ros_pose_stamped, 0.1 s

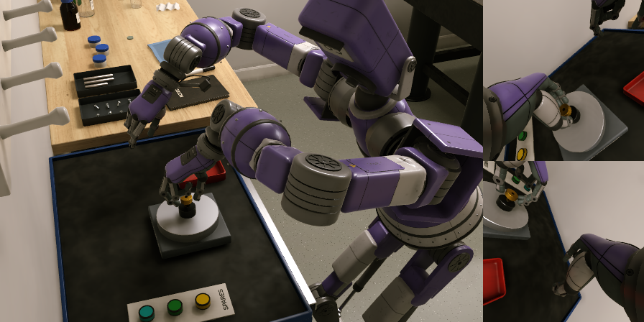R 550 -243 127, 28 -18 -94, 75 65 10, 35, tips 15 12 124, 15 81 125, 6 44 74, -10 40 66. L 495 -36 95, -1 0 -100, -99 14 1, 29, tips 15 -25 124, 23 -68 125, 6 -68 126, -10 -40 66. Base. Camera 665 862 888, -25 -75 -61, -95 32 -1
right_pose: {position: {x: 0.5501, y: -0.2434, z: 0.1273}, orientation: {x: 0.416, y: 0.893, z: -0.022, w: 0.168}}
right_gripper: {position: 0.0349}
right_thumb: {thumb_x: 0.0152, thumb_y: 0.0124, thumb_z: 0.1241}
right_index: {index_x: 0.0152, index_y: 0.0811, index_z: 0.1253}
right_middle: {middle_x: 0.0059, middle_y: 0.0436, middle_z: 0.0744}
right_ring: {ring_x: -0.0097, ring_y: 0.0405, ring_z: 0.0663}
left_pose: {position: {x: 0.4953, y: -0.0360, z: 0.0952}, orientation: {x: 0.654, y: -0.757, z: -0.002, w: 0.002}}
left_gripper: {position: 0.0286}
left_thumb: {thumb_x: 0.0153, thumb_y: -0.0246, thumb_z: 0.1239}
left_index: {index_x: 0.0235, index_y: -0.0681, index_z: 0.1252}
left_middle: {middle_x: 0.0058, middle_y: -0.0683, middle_z: 0.1258}
left_ring: {ring_x: -0.0100, ring_y: -0.0401, ring_z: 0.0656}
base: {forward: 0.0000, left: 0.0000, turn_left: 0.000}

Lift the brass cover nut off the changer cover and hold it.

right_pose: {position: {x: 0.5501, y: -0.2435, z: 0.1275}, orientation: {x: 0.416, y: 0.893, z: -0.023, w: 0.168}}
right_gripper: {position: 0.0348}
right_thumb: {thumb_x: 0.0149, thumb_y: 0.0130, thumb_z: 0.1242}
right_index: {index_x: 0.0150, index_y: 0.0815, index_z: 0.1251}
right_middle: {middle_x: 0.0063, middle_y: 0.0436, middle_z: 0.0745}
right_ring: {ring_x: -0.0102, ring_y: 0.0404, ring_z: 0.0661}
left_pose: {position: {x: 0.4943, y: -0.0358, z: 0.0952}, orientation: {x: 0.459, y: -0.888, z: 0.000, w: 0.005}}
left_gripper: {position: 0.0287}
left_thumb: {thumb_x: 0.0153, thumb_y: -0.0245, thumb_z: 0.1239}
left_index: {index_x: 0.0235, index_y: -0.0673, index_z: 0.1252}
left_middle: {middle_x: 0.0058, middle_y: -0.0684, middle_z: 0.1258}
left_ring: {ring_x: -0.0100, ring_y: -0.0399, ring_z: 0.0651}
base: {forward: -0.0001, left: 0.0000, turn_left: 0.000}
